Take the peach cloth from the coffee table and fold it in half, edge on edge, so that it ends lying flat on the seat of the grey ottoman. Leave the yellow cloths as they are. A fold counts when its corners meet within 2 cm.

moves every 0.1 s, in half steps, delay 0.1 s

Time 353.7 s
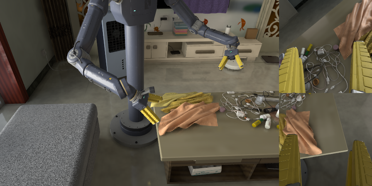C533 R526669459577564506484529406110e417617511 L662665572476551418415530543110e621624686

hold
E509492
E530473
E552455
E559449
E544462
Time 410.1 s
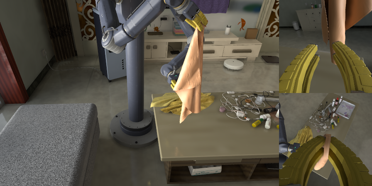C533 R571565481569564533543500409000e471584489 L571670509536509407407500464033e606631620

hold
hold
L507524486
L516550472e480502474
L518558466e475502470
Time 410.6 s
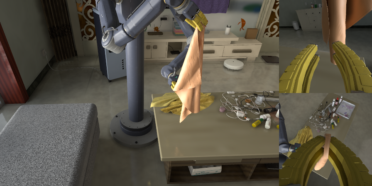C533 R571565481569564533543500409000e471584489 L572674507536508407407500464033e605631619

L518552468e472504471
L516542467
L513526464
L509514463
L509506463
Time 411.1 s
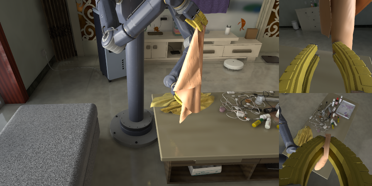C533 R571565481569564533543500410000e471584489 L577685497536508407407500464033e598631611

L510504461
L509502463
L504500478
L502500494
L500502500
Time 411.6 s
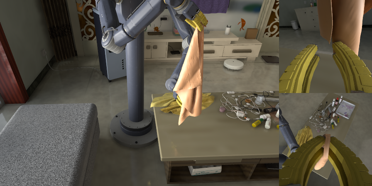C533 R571565481569564533543500409000e471584489 L579685489536508407407500464033e593630604

hold
hold
hold
hold
hold
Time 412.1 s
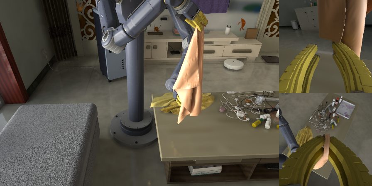C533 R571565481569564533543500409000e471584489 L579685489536509407407500464033e593630604

hold
hold
hold
hold
hold
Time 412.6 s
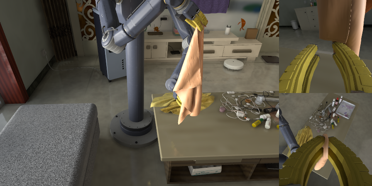C533 R571565481569564533543500409000e471584489 L579685489536509407407500464033e593630604

hold
hold
hold
hold
hold
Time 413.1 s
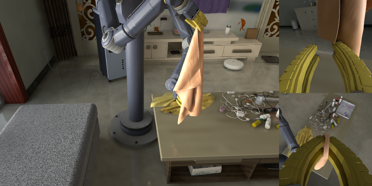C533 R571565481569564533543500410000e471584489 L579685489536509407407500464033e593630604

hold
hold
hold
hold
hold
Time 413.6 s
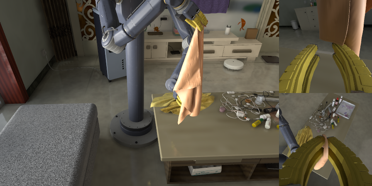C533 R571565481569564533543500409000e471584489 L579685489536509407407500464033e593630604

hold
hold
hold
hold
hold
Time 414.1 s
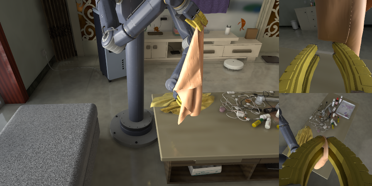C533 R571565481569564533543500410000e471584489 L579685489536509407407500464033e593630604

hold
hold
hold
hold
hold
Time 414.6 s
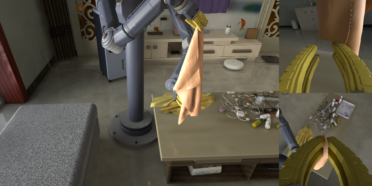C533 R571565481569564533543500410000e471584489 L579685489536509407407500464033e593630604

hold
hold
hold
hold
hold
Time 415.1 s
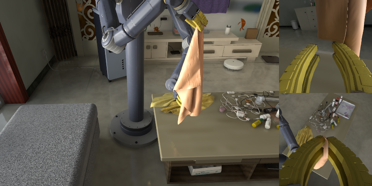C533 R571565481569564533543500409000e471584489 L579685489536509407407500464033e593630604

hold
hold
hold
hold
hold
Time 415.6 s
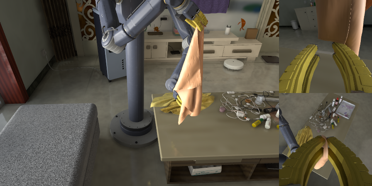C533 R571565481569564533543500410000e471584489 L579685489536509407407500464033e593630604

hold
hold
hold
R517502512500502500500 L501500496
R536504524500504500500 L503500492
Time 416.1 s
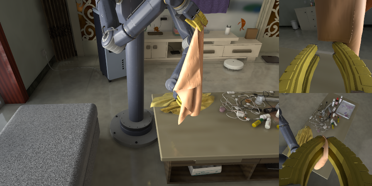C533 R571565481569564532542500409000e471584489 L579685489536509407407500464033e593630604

R545506529500506500500 L503500492
R542506526500506500500 L503500492
R540506525500506500500 L503500492
R542506526501506498500 L505500491
R541506527499506497500 L503500491
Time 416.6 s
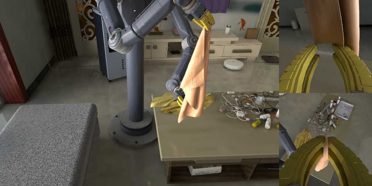C533 R582567488571564529538500407000e479586492 L579686487536509407407500464033e592629602

R541504527498506499500 L503500491
R541504527500506500500 L503500492
R541506527500506500500 L503500492
R542506526500506500500e538510520 L501500492
R538504524500506500500 L503500492
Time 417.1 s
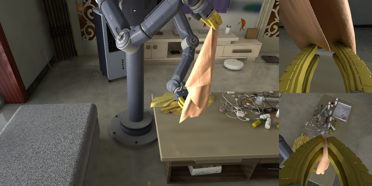C533 R594568496573564525532500405000e487588495 L580686484536508407407500464033e591629601

R524504515500504500500 L502500494
hold
hold
hold
hold
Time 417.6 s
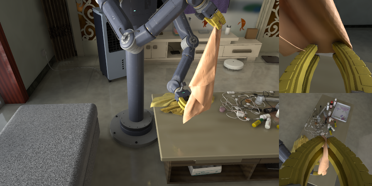C533 R598569498573564523530500405000e492589498 L580686484536509407407500464033e590628600

hold
hold
hold
hold
hold
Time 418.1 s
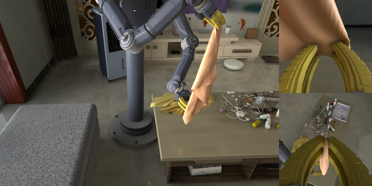C533 R598569498573564523530500405000e492589498 L580686484536509407407500464033e590628600

hold
hold
hold
hold
hold
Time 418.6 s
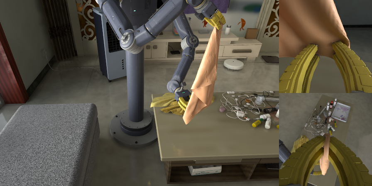C533 R598569498573564523530500405000e492589498 L580686484536509407407500464033e590628600

hold
hold
hold
hold
hold
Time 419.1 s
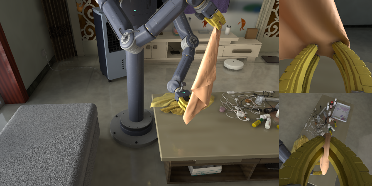C533 R598569498573564523530500405000e492589498 L580686484536509407407500464033e590628600

hold
hold
hold
hold
hold
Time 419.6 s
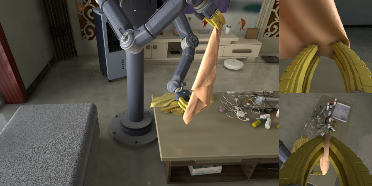C533 R598569498573564523530500405000e492589498 L580686484536509407407500464033e590628600

hold
hold
hold
hold
hold
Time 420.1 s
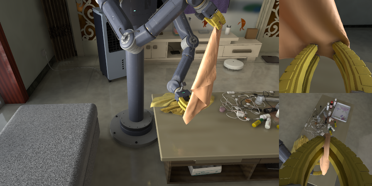C533 R598569498573564523530500405000e492589498 L580686484536509407407500464033e590628600

hold
hold
hold
hold
hold
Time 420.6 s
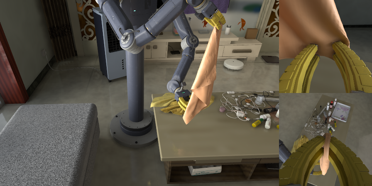C533 R598569498573564523530500405000e492589498 L580686484536509407407500464033e590628600

hold
hold
hold
hold
hold
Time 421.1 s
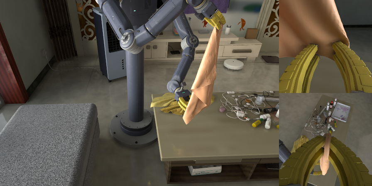C533 R598569498573564523530500405000e492589498 L580686484536509407407500464033e590628600

hold
hold
hold
hold
hold
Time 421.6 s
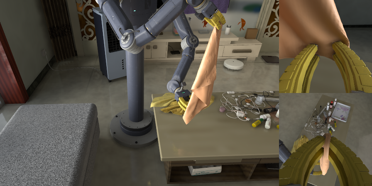C533 R598569498573564523530500405000e492589498 L580686484536509407407500464033e590628600

hold
hold
hold
hold
hold
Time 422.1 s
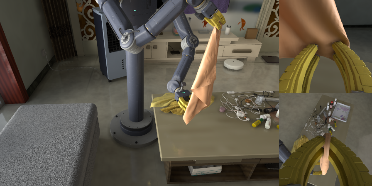C533 R598569498573564523530500405000e492589498 L580686484536509407407500464033e590628600

hold
hold
hold
hold
hold
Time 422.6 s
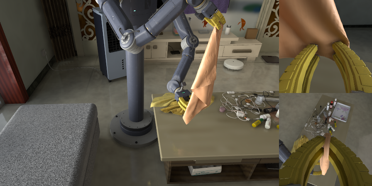C533 R598569498573564523530500405000e492589498 L580686484536509407407500464033e590628600

hold
hold
hold
hold
hold
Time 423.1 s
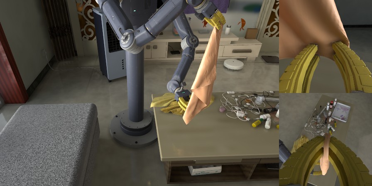C533 R598569498573564523530500405000e492589498 L580686484536509407407500464033e590628600

hold
hold
hold
hold
hold
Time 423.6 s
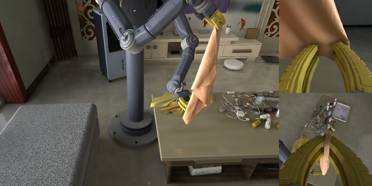C533 R598569498573564523530500405000e492589498 L580686484536509407407500464033e590628600

hold
hold
hold
hold
hold
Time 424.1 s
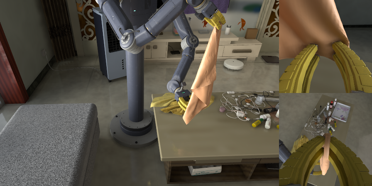C533 R598569498573564523530500405000e492589498 L580686484536509407407500464033e590628600

hold
hold
hold
hold
hold
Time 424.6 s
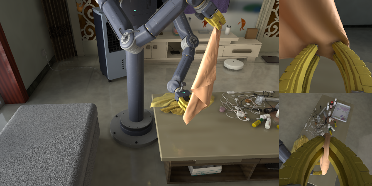C533 R598569498573564523530500405000e492589498 L580686484536509407407500464033e590628600

hold
hold
hold
hold
hold
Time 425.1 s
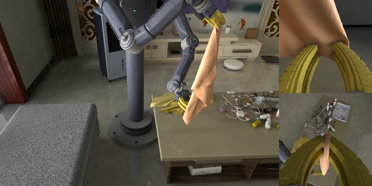C533 R598569498573564523530500405000e492589498 L580686484536509407407500464033e590628600

hold
hold
hold
hold
hold
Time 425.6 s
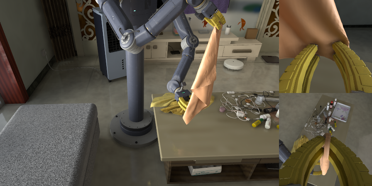C533 R598569498573564523530500405000e492589498 L580686484536509407407500464033e590628600

R484496490500498500500
R468490482
R461488478500496500500
R465490479
R464490477500496500500
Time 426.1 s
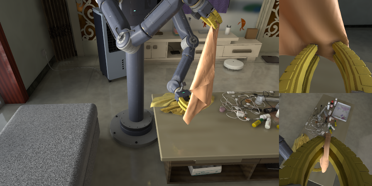C533 R592567495573564525532500405000e487588495 L580686484536509407407500464033e590628600

R463490478500494500500
R463490478
R467490480499496502500
R479492486
R493498495
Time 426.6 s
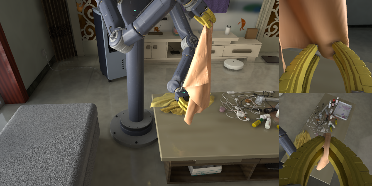C533 R582564489571564527536499407000e480585491 L580686484536509407407500464033e590628600

R500502500502500501500
hold
hold
hold
hold
